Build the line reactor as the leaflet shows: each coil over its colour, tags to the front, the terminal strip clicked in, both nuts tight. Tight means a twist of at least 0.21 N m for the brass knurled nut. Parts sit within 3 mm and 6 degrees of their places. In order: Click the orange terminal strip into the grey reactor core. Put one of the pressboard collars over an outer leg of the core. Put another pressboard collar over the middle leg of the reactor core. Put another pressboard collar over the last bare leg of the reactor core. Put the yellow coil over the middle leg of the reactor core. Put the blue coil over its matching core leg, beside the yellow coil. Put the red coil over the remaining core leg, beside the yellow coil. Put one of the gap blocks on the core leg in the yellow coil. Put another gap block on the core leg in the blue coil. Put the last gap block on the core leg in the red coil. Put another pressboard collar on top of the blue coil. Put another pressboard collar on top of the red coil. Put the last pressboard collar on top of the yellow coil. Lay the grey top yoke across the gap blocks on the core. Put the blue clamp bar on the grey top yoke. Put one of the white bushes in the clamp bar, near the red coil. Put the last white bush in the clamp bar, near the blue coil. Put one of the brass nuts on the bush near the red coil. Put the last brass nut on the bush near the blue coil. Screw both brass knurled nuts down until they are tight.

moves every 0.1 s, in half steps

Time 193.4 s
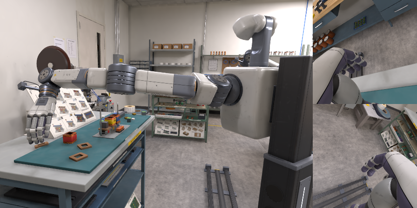C510 R636522594500600501452499588066t515506625i524587626m506587626r491540566l479539560e717511545 L396558425500600500490500600077t515499624i522407626m504407625r487406621l472406607e471507419

B519484434
B516487444
L500502497500500500500 B513491458
L500500494 B508495475
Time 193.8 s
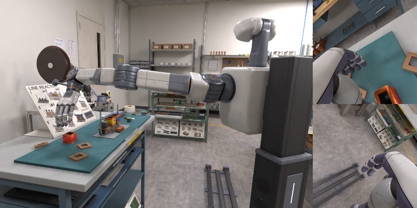C510 R664522597500600501468499595066t515506625i524587626m506587626r491540566l479539560e735511534 L398558472500600500508500600077t515499624i522407626m504407625r487406621l472406607e470507455

hold
hold
hold
hold
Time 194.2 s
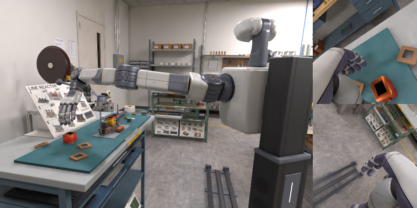C510 R664522596500600501469499595066t515506625i524587626m506587626r491540566l479539560e735511534 L397558473500600500508500600077t515499624i522407626m504407625r487406621l472406607e470507454

hold
L503510508
L505524512
L504538511
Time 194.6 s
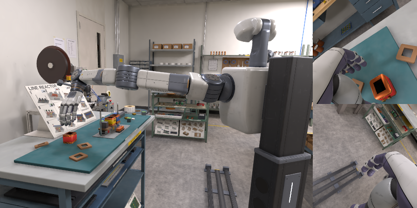C510 R664522597500600501469499595066t515506625i524587626m506587626r491540566l479539560e735511534 L398560474500600500508500600077t515499624i522407626m504407625r487406621l472406607e470508455

L503542508
L502530504
hold
L500500500500502500500
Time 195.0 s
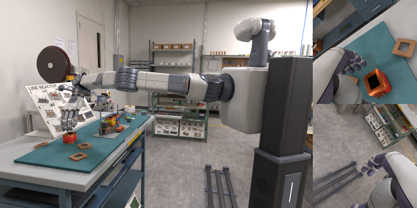C510 R664522597500600501469499595066t515506625i524587626m506587626r491540566l479539560e735511534 L398566475500600500508500600077t515499624i522407626m504407625r487406621l472406607e470510456

hold
hold
hold
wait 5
L499514492
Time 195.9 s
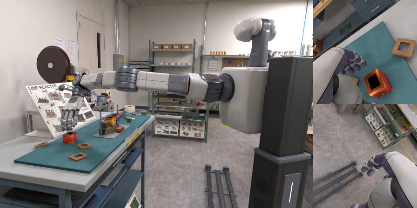C510 R664522597500600501469499595066t515506625i524587626m506587626r491540566l479539560e735511534 L398566475500600500509500600077t515499624i521407626m504407625r487406621l472406607e470510455

L498528485
L499540483502500501500
L498542490
L500536494
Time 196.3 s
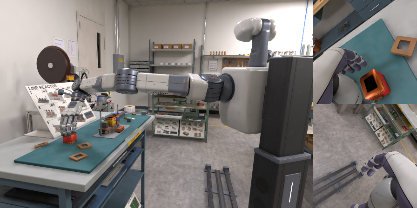C510 R664522597500600501469499595066t515506625i524587626m506587626r491540566l479539560e735511534 L398572473500600500509500600077t515499624i522407626m504407625r487406621l472406607e470512453

L500524500
L500512500
hold
hold
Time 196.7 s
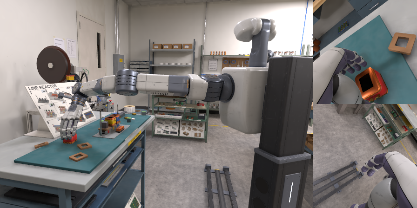C510 R664522597500600501469499595066t515506625i524587626m506587626r491540566l479539560e735511534 L398576473499600500509500600077t515499624i521407626m504407625r487406621l472406607e470513454

L500500500
hold
Lt500487500i500511500m500512500r500513500l500511502
hold
Lt500488500i500510500m500512500r500512500l500512501
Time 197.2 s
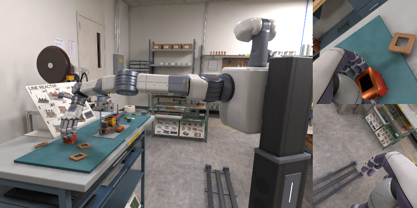C510 R664522597500600501469499595066t515506625i524587626m506587626r491540566l479539560e735511534 L398576473499600500509500600059t515491624i521416626m504417625r487417621l472415609e470513454

Lt500502500i500511500m500511500r500507500l500509500
Li500510500m500505500r500505500l500504500
Li500502500m500499500r500505500l500503500
Lt501489499i499502499m500501499r500504500l500503500
